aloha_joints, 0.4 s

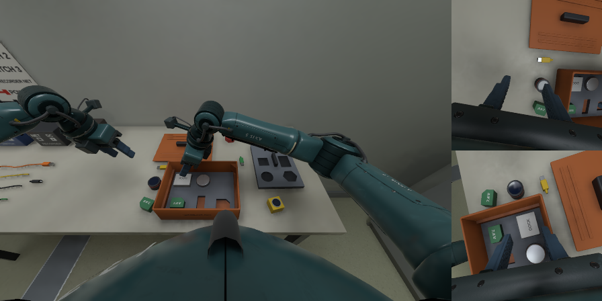R joints 69 7 -74 92 -108 77 -7, 416 130 112, 2 45 -89, 100 -5 0, 51. L joints 69 76 -66 113 -94 79 27, 441 335 142, 23 -16 -96, -16 -98 13, 56. Torso joints 368. Base. Head 0 46. Camera 110 1 497, 70 0 -72, 0 -100 0
[1.199, 1.330, -1.152, 1.972, -1.632, 1.371, 0.473, 0.51, 1.197, 0.125, -1.288, 1.613, -1.884, 1.345, -0.125, 0.46, 0.368, 0.000, 0.000, 0.000, -0.001, 0.801]

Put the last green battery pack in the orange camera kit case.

[1.230, 1.295, -1.239, 2.134, -1.738, 1.464, 1.128, 0.51, 1.185, 0.416, -1.197, 1.920, -1.875, 1.451, 0.095, 0.46, 0.369, 0.000, 0.000, 0.000, 0.001, 0.798]
